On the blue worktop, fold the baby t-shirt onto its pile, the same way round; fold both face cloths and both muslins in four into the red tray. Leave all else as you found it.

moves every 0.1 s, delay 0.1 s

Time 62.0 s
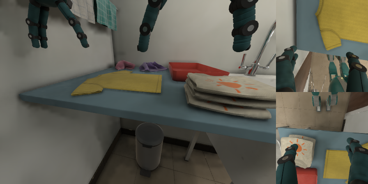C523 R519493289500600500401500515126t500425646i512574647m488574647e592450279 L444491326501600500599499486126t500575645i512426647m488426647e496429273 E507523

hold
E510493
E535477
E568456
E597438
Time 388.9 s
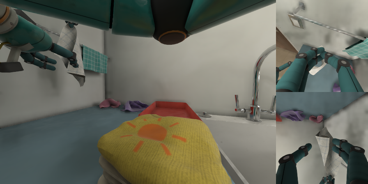C503 R438479324496527596400500496054t500464646i512535647m488535647e514468286 L429430351430569519514487598000t500504645i512498645m488499647e470431277 E497503

hold
hold
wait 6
R498499502t500503500i500498500m500498500
R496499505t500513497i500490498m500490498
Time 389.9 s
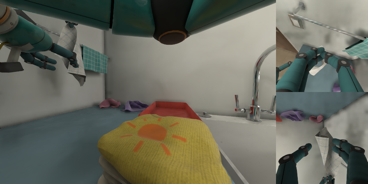C503 R438479324496527596400500496054t500464646i512535647m488535647e514468286 L429430351430569519514487598000t500504645i512498645m488499647e470431277 E497503

R494498508t500504500i500497500m500497500
R492498510t500514497i500488498m500489498
R492498511t500496501i500502501m500502501
R494498511t500496501m500502501
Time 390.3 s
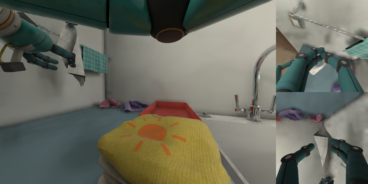C503 R436479328496527596400500496040t500472645i512529646m488529646e512467285 L429430351430569519514487598000t500504645i512498645m488499647e470431277 E497503

R495498511
R495499512
R496500512
R497500512
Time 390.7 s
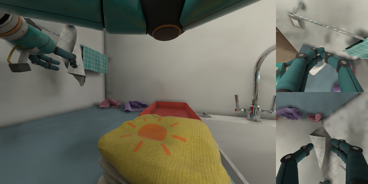C503 R433478333496527596400500496045t500468646i512531647m488531647e511467284 L429430351430569519514487598000t500504645i512498645m488499647e470431277 E497503

R498500512
R499499512
R499500513
R499500513
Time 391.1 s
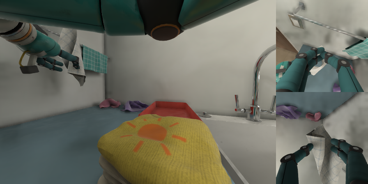C503 R433478338496527596400500496046t500468646i512531647m488531647e510467283 L429430351430569519514487598000t500504645i512498645m488499647e470431277 E497503

R499500513
R500500513
R501500511
R501500508
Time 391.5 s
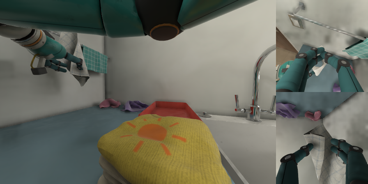C503 R432478344496527596400500496046t500468646i512531647m488531647e510467283 L429430351430569519514487598000t500504645i512498645m488499647e470431277 E497503

R501500504
hold
hold
hold
hold
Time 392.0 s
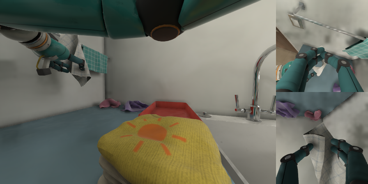C503 R433478346496527596400500496046t500468646i512531647m488531647e510467283 L429430351430569519514487598000t500504645i512498645m488499647e470431277 E497503

R500501502t500505500i500495500m500496500
R500501503m500495500
R499501504t500505500i500495500m500495500
R499501504t500505500i500495500m500495500
R500501504t500505500i500495500m500495500
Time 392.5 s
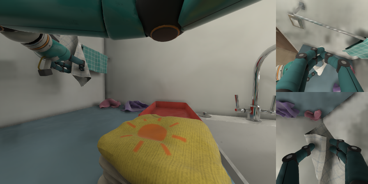C503 R433479347496527596400500496036t500473646i512526647m488526647e510468283 L429430351430569519514487598000t500504645i512498645m488499647e470431277 E497503

R500501504t500505500i500495500m500495500
R500501504t500505500i500495500m500495500
R499501503t500505500i500495500m500495500
R500501504t500505500i500495500m500495500e499497499
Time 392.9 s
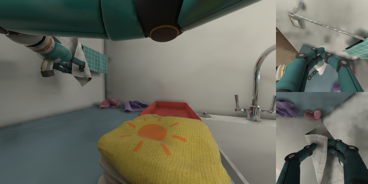C503 R433479349496527596400500496026t500478646i512521647m488521647e510468283 L429430351430569519514487598000t500504645i512498645m488499647e470431277 E497503

R500501504t500505500i500495500m500495500
Rt500505500i500495500m500495500
Rt500505500i500495500m500495500
Rt500505500i500495500m500495500
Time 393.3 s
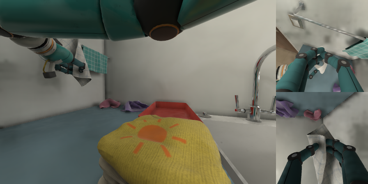C503 R433480350496527596400500496015t500484646i512516647m488516647e509468283 L429430350430569519514487598000t500504645i512498645m488499647e470432277 E497503

Rt500505500i500494500m500495500
Rt500505500i500494500m500495500
Rt500505500i500494500m500494500
Rt500505500i500494500m500494500
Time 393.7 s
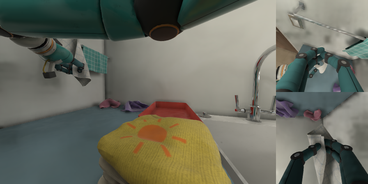C503 R433480350496527596400500496003t500490646i512510647m488510647e509468283 L429430350430569519514487598000t500504645i512498645m488499647e470432277 E497503

Rt500505500i500494500m500494500
Rt500506499i500493499m500493499
Rt500503499i500495499m500495499
Rt500515493i500487494m500488494
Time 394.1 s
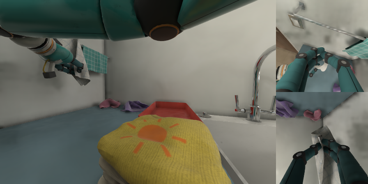C503 R433480350496527596400500496000t500491647i512507648m488507648e509468283 L429430350430569519514487598000t500504645i512498645m488499647e470432277 E497503

Rt500526485i500479489m500480489
Rt500534478i500473484m500473485
Rt500531479m500475486
hold
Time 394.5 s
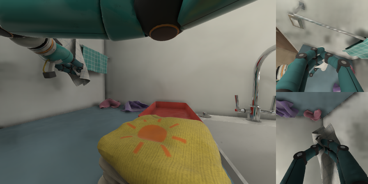C503 R433480350496527596400500496000t500494646i512504647m488505647e509468283 L429430350430569519514487598000t500504645i512498645m488499647e470432277 E497503

Rt500530480m500476486
hold
hold
hold
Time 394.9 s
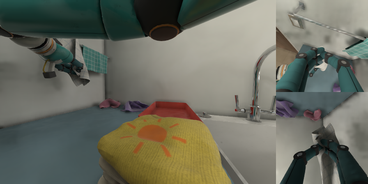C503 R433480350496527596400500496000t500494646i512504647m488504647e509468283 L429430350430569519514487598000t500504645i512498645m488499647e470432277 E497503

hold
hold
hold
hold
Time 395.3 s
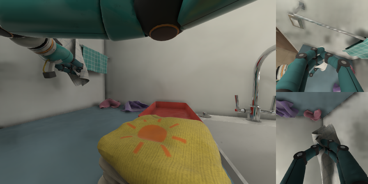C503 R433480350496527596400500496000t500494646i512504647m488504647e509468283 L429430351430569519514487598000t500504645i512498645m488499647e470432277 E497503

hold
hold
R502501500499499498500 L500500500500500499500
R505502500498497497500 L499501500501500496500
R509503500497494495500 L498503499501501494500
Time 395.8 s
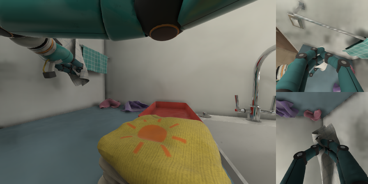C503 R433480350495528596400502494000t500494646i512504647m488504647e511468284 L429430351431570519514486598000t500504645i512498645m488499647e470431277 E497503

R511504500497493493500 L497504498501501493500
R512503500496492493500 L497505499502501492500
R512502500496492493500 L496505499502501491500
R513502500496492493500 L496505498501501491500
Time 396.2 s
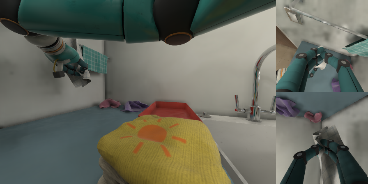C503 R437481350488533594402509485000t500494646i512504647m488504647e518467288 L428432350438576522514483598000t500504645i512498646m488499647e470430277 E497503

R513502499496493493500 L496505498501501492500
R513501500496493492500i500476486 L496506498501502492500e501494496
R513500500496492492500 L496506498501502492500
R514499500496492493500 L495507498501501492500
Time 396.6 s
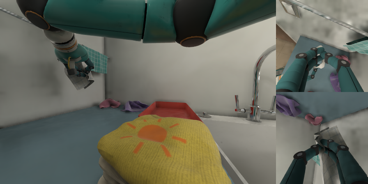C503 R443482350481541589406520471000t500494646i512503647m488504647e530465293 L426435349450583524514480597000t500504645i512498646m488499646e470428275 E497503

R514499500496492493500 L494508499501501492500
R514499500496493493500 L494508499502501491500
R514499499496493493500 L495508498502501491500
R514499499496492492500 L495508498501502492500
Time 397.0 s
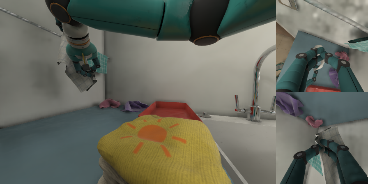C503 R449481349475548584413527459000t500495646i512503646m488504647e539463296 L424439349461588527512476596000t500504645i512498646m488499646e470427275 E497503

R514499500496492492500 L496508499501502492500
R513498500496492493500 L496509500501501492500
R512498500496493493500 L495510499501501491500
R512497500496493492500 L495510498501501491500
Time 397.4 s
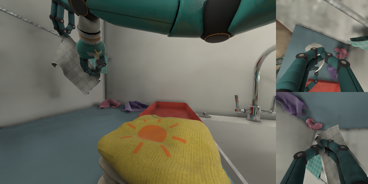C503 R454481349471555578421533448000t500495646i512503646m488504647e544461297 L423442349471591529512474596000t500504645i512498646m488499646e469426275 E497503

R512496499496492492500 L496510499502502492500e497495498
R512496499496492493500 L497511499502502492500e497494498
R512496499496493493500 L498511499501501491500
R511494500496493493500 L498510499501501492500
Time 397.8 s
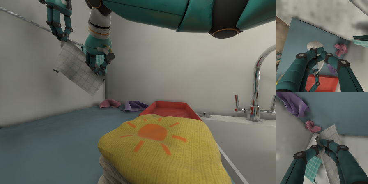C503 R459479348469563571432537437000t500495646i512503646m488504647e550459297 L421447348484594531510470595000t500504645i512498646m488500645e467425274 E497503

R510497500496492492500 L498513499501501492500
R510496500496492493500 L498512500501502491500m500521488
R510495499496493493500 L498512499501502491500
R510494499496493493500 L499513499501501492500
